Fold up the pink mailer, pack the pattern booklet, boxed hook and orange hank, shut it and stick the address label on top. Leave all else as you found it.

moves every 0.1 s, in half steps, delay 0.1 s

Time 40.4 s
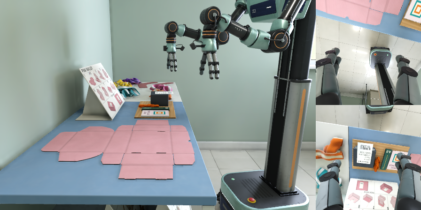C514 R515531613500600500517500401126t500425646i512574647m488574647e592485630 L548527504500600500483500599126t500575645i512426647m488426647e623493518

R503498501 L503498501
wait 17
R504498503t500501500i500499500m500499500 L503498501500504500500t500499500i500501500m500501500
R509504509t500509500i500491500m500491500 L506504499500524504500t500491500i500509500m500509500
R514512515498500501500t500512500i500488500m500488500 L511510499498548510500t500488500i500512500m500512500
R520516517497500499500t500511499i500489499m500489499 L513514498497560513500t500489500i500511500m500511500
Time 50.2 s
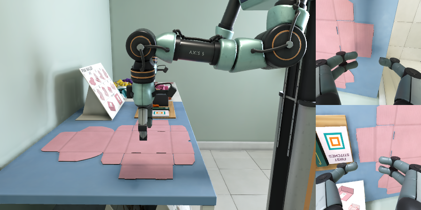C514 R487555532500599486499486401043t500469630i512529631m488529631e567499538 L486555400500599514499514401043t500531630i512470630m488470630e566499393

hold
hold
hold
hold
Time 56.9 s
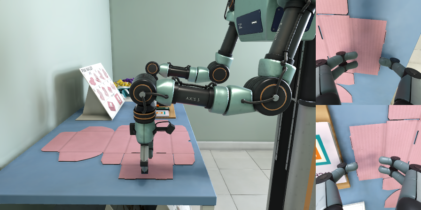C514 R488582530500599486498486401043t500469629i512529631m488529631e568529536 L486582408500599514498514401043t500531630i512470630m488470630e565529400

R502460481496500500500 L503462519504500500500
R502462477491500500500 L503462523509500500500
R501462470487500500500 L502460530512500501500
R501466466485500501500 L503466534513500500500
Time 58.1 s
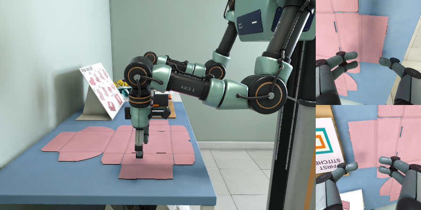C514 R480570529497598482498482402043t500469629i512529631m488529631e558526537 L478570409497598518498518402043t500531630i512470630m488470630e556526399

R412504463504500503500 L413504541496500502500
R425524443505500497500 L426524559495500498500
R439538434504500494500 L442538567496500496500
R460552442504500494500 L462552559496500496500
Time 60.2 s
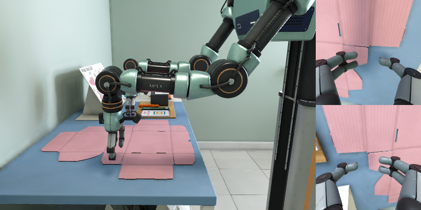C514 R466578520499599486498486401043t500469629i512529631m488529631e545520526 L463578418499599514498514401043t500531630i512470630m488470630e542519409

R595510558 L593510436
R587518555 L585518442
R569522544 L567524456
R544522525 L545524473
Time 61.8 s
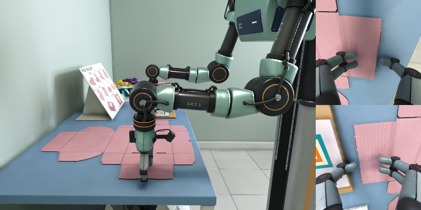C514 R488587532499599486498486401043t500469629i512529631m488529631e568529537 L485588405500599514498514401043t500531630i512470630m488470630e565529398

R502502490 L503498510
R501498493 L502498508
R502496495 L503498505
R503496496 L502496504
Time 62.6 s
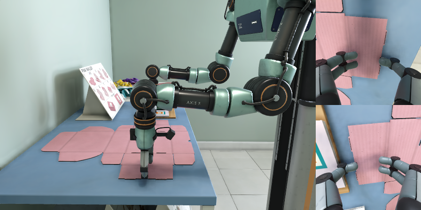C514 R488587530500599486498486401043t500469629i512529631m488529631e568529536 L486587407500599514498514401043t500531630i512470630m488470630e565529399

R503488501 L502486499
R503484501 L502484499
R502480499 L501480502
R500472496 L502474504
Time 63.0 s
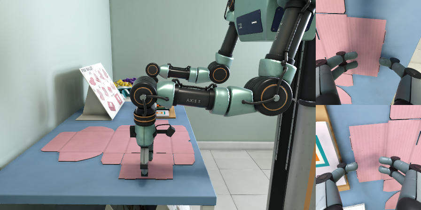C514 R488584530500599486498486401043t500469629i512529631m488529631e568529536 L486584407500599514498514401043t500531630i512470630m488470630e565529399

R500466491 L502468508
R502464486 L503462514502500499500
R502462481496500500500 L503462519504500500500
R502460477491500500500 L503462523509500500500
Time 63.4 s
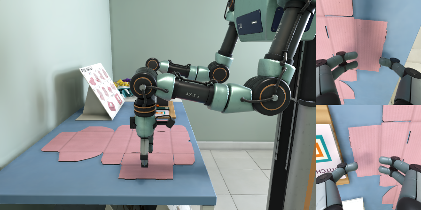C514 R488577528499599485498485401043t500469629i512529631m488529631e568529535 L486577410500599515498515401043t500531630i512470630m488470630e565529401

R502462472487500500500 L501462529513500500500
R501466466487500500500 L501464533515500499500
R500472469487500500500 L502472530513500500500
R501492497497500499500 L504492503504500498500
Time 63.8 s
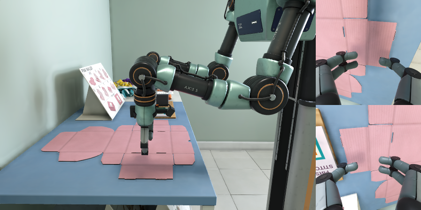C514 R488570521499597476498476403043t500469629i512529631m488529631e567529535 L486570416500597524498524403043t500531630i512470630m488470630e564529401

R501508529506500499500 L499508471493500499500
R491512545512500501500 L489512456487500502500
R476504541509500505500 L474504461491500504500
R446490527505500506500 L447490475495500507500
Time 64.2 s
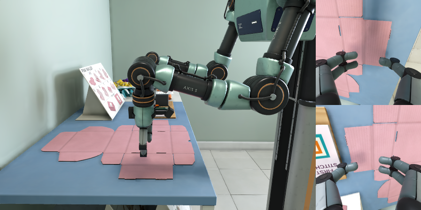C514 R486572528499598481498481402043t500469629i512529631m488529631e565528538 L483572410499598518498518402043t500531630i512470630m488470630e562528398

R421480508504500507500 L421480494497500508500
R409486483504500507500 L410486520498500505500
R414504462504500503500 L413504541496500502500
R425524443504500496500 L426524559495500498500
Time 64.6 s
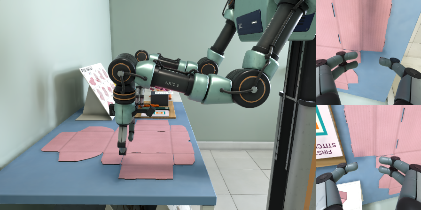C514 R471570527495598483498483401043t500469629i512529631m488529631e555524536 L468570411496598517498517402043t500531630i512470630m488470630e552524400

R439538436505500493500 L443538566495500494500
R460552442 L462550559
R480554461502500499500 L479552539497500499500
R495536480502502499500 L496536520
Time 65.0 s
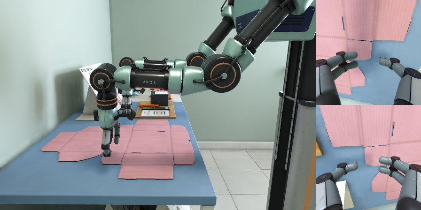C514 R459581515500599486498486401043t500469629i512529631m488529631e539516523 L457581424500599514498514401043t500531630i512470630m488470630e536514411

hold
L503498501500498500500
L502498499
R502498499 L502498499500500500500
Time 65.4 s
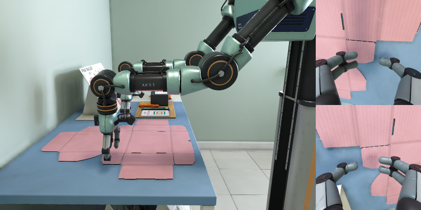C514 R459582514500599486497486401043t500469629i512529631m488529631e538515523 L457582425500599514498514401043t500531630i512470630m488470630e536514412

hold
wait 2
R502496499
hold
hold
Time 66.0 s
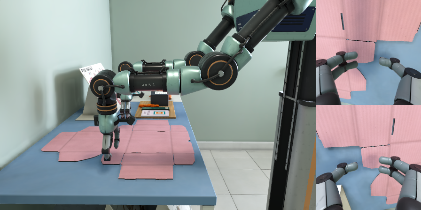C514 R458582514500599486497486401043t500469629i512529631m488529631e538515523 L457582425500599514498514401043t500531630i512470630m488470630e536514412

hold
R531480522 L530480474
R562464548 L557464449
R587472562 L583472434
R595490560 L591490437
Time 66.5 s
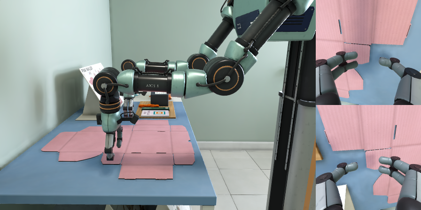C514 R466578520500599486497486401043t500469629i512529631m488529631e548522528 L463578418500599514498514401043t500531630i512470630m488470630e546521407

R597510561 L596510437
R590518556 L589518440
R570522541 L569524455
R544524525 L544526472
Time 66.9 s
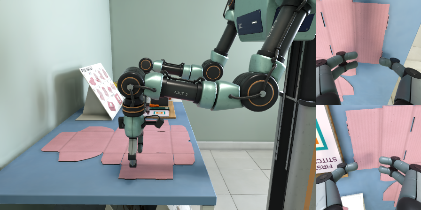C514 R484580532499599486497486401043t500469629i512529631m488529631e566528538 L482580406500599514498514401043t500531630i512470630m488470630e563528397

R521526512 L521526488
R508526503 L508528498
R504518498 L501518502
hold
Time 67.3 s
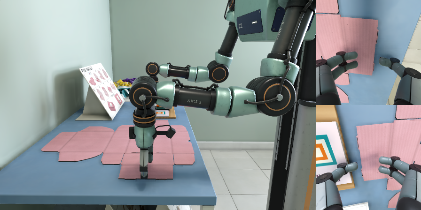C514 R488585534500599486497486401043t500469629i512529631m488529631e568528539 L485585403500599514498514401043t500531630i512470630m488470630e565529396

hold
R502496499
L503498501
hold
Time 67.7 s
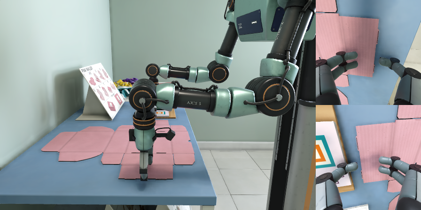C514 R488586534500599486497486401043t500469629i512529631m488529631e568529539 L485586403500599514498514401043t500531630i512470630m488470630e565529396

hold
L503498501
hold
L503498501
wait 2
R501506497 L502504504
R500510496 L501510506
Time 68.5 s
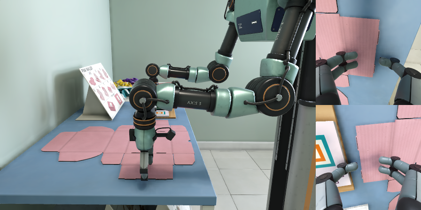C514 R488586534500599486497486401043t500469629i512529631m488529631e568529539 L486586404500599514498514401043t500531630i512470630m488470630e565529396

R499508489 L501508511
R500502487 L502502513
R503502487 L502498513
R502500490 L501498511
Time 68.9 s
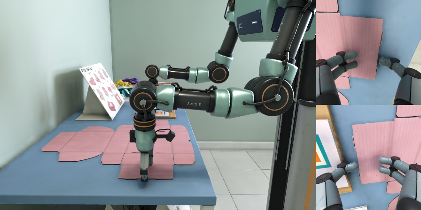C514 R488587532500599487497487401043t500469629i512529631m488529631e568529537 L486588406500599514498514401043t500531630i512470630m488470630e565529399

R503498492 L502498508
R502498495 L503498505
R503496496
R502494499 L501494502
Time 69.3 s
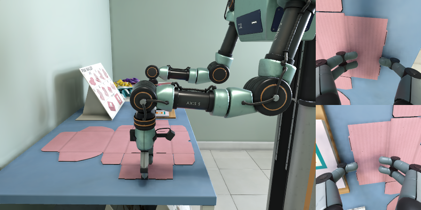C514 R488587530500599486497486401043t500469629i512529631m488529631e568529536 L486588407500599514498514401043t500531630i512470630m488470630e565529400

R502492499 L500492500
R502492499 L502492499
R502490499 L502490499
R503488501 L502488499
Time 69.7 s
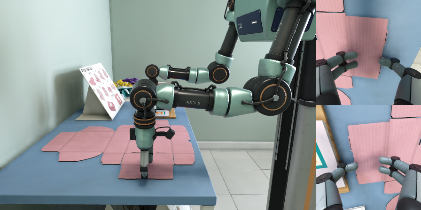C514 R488587530500599486497486401043t500469629i512529631m488529631e568529536 L485587408500599514498514401043t500531630i512470630m488470630e565529400

R501484502 L502482499
R502480499 L503478501
R500472496 L502474504
R502466490 L502468508
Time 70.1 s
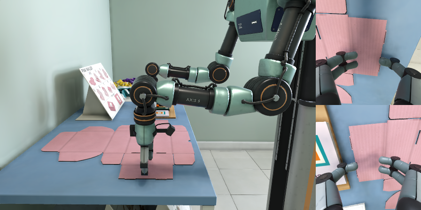C514 R488583530500599486497486401043t500469629i512529631m488529631e568529536 L486583408500599514498514401043t500531630i512470630m488470630e565529400

R502464486498500501500 L502464513503500501500
R502462481496500500500 L503462519504500500500
R502462477491500500500 L503462523509500500500
R500462473487500500500 L502462530513500500500
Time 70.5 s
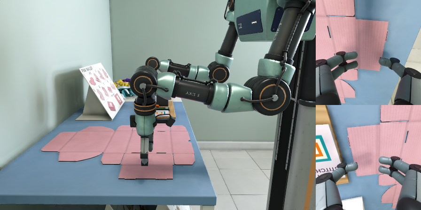C514 R488576527500599484497484401043t500469629i512529631m488529631e567529535 L486576411500599516498516401043t500531630i512470630m488470630e565529401

R499464467485500501500 L503466532515500499500
R500472469487500500500 L502472530513500498500
R503490496497498499500 L502490504502500499500
R501508529507498501500 L499508471494500501500
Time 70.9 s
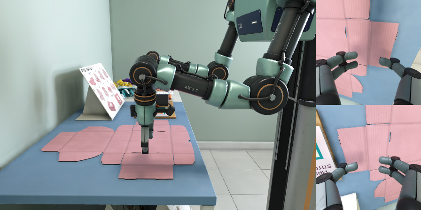C514 R488570521499597476497476403043t500469629i512529631m488529631e566529535 L486570417500597524499524403043t500531630i512470630m488470630e564529402

R491512545512500501500 L491512455489500501500
R477504540510502502500 L475504459490500503500
R447488524505500506500 L446490477495500507500
R421482508503500510500 L420480497498500510500
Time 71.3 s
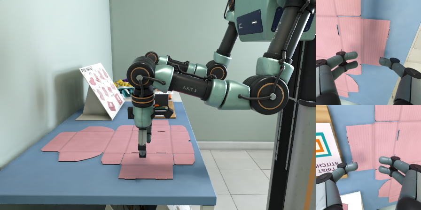C514 R486571528499598482497482402043t500469629i512529631m488529631e565528538 L483572410499598518498518402043t500531630i512470630m488470630e562528398

R412488484503500505500 L412488521498500505500
R414504462 L418504541496500502500
R425524443504500496500 L426524559496500497500
R439540436506500495500 L441538565495500494500
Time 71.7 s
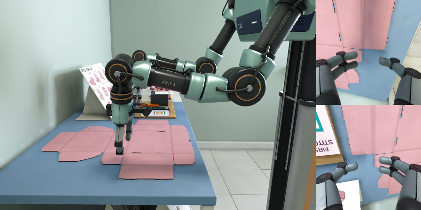C514 R466571525496599483498483401043t500469629i512529631m488529631e546521530 L464571414496599516498516401043t500531630i512470630m488470630e544520405

R460552442504500496500 L461550557495500494500
R477554458 L478554542
R493534481502500499500 L495536521
R501510493
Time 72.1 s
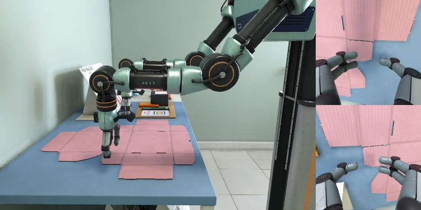C514 R459581515500599486498486401043t500469629i512529631m488529631e539516523 L457581424501599514498514401043t500531630i512470630m488470630e536514411

hold
hold
hold
hold
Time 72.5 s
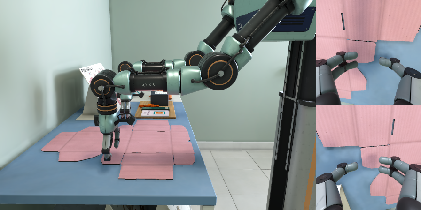C514 R458582514500599486498486401043t500469629i512529631m488529631e538515523 L457582425500599514498514401043t500531630i512470630m488470630e536514412

hold
R501498502 L503498496
hold
R503498501
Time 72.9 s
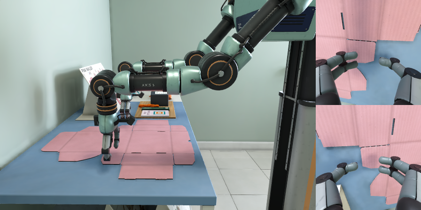C514 R458582514500599486498486401043t500469629i512529631m488529631e538515523 L457582425500599514498514401043t500531630i512470630m488470630e536514412

hold
hold
R532480524 L531478476
R562464548 L560464450
R586472560 L584472436
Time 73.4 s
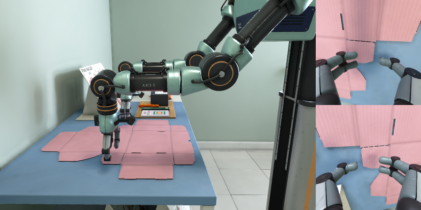C514 R460581516500599486498486401043t500469629i512529631m488529631e540517524 L458581423500599514498514401043t500531630i512470630m488470630e538516411

R594490559 L591492437
R595510558 L592510439
R590518556 L588518439
R570522543 L568522453
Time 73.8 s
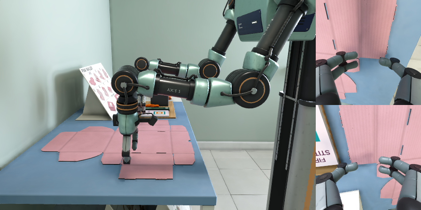C514 R478578528499599486498486401043t500469629i512529631m488529631e558526533 L475578410499599514498514401043t500531630i512470630m488470630e555526402

R545524527 L544524472
R521526510 L522526489
R508526503 L508528498
R504518498 L501518502
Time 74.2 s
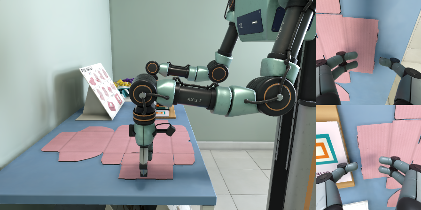C514 R488584534500599486498486401043t500469629i512529631m488529631e568528539 L486584403499599514498514401043t500531630i512470630m488470630e565529396

hold
R502498499
hold
hold
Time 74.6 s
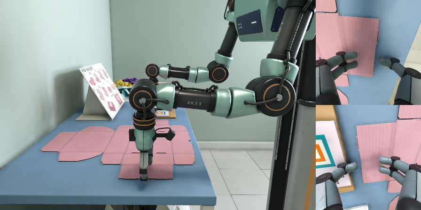C514 R488586534500599486498486401043t500469629i512529631m488529631e568529539 L485586403500599514498514401043t500531630i512470630m488470630e565529396

hold
R494476487t500495503i500507506m500507506
R486456476t500491511i500512515m500512515
R475456463t500481515i500518514m500518514
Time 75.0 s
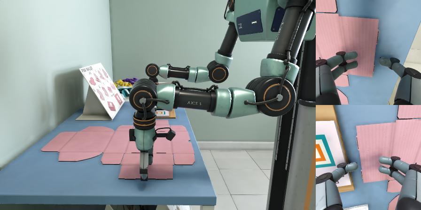C514 R488585533500599486498486401045t500468630i512531632m488531632e568529539 L485586404500599514498514401043t500531630i512470630m488470630e565529396

R467472456t500476512i500525509m500525509
R461482448t500474506i500524503m500524503
R457486445i500518500m500518500
R457488445t500489499
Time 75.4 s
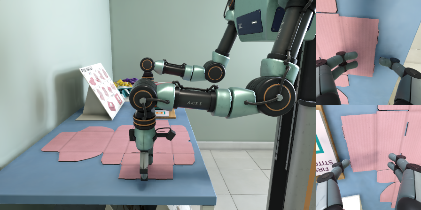C514 R480578523500599486498486401107t500438646i512562647m488562647e558527528 L485586403500599514498514401043t500531630i512470630m488470630e565529396

R457488445t500496499
R459490449i500501500m500501500
R460494451
R463504460
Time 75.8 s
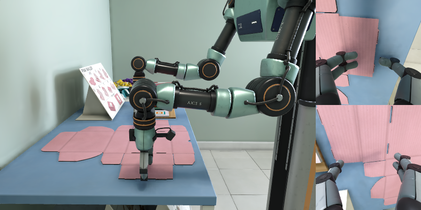C514 R472576513500599486498486401118t500432645i512567646m488567646e552524522 L485586403500599514498514401043t500531630i512470630m488470630e566529396

R466512468
R470516475
R475516481
R483514488 L503498501
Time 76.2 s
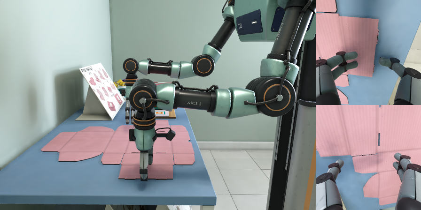C514 R465579506500599486498486401119t500432645i512568647m488568647e544519517 L485586403500599514498514401043t500531630i512470630m488470630e566529396

R493512495
R499510498
R502508499
R501504502
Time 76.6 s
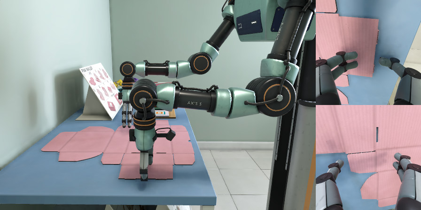C514 R462582504500599486498486401119t500432645i512568647m488568647e541517516 L486586403500599514498514401043t500531630i512470630m488470630e566529396

hold
hold
hold
R503500501
R503504501
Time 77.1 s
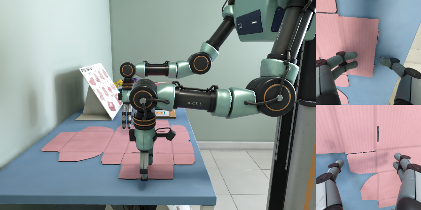C514 R462583504500599486498486401119t500432645i512568647m488568647e541517517 L486586403500599514498514401043t500531630i512470630m488470630e566529396

R503508501
R502508499
R502508499
R502508499
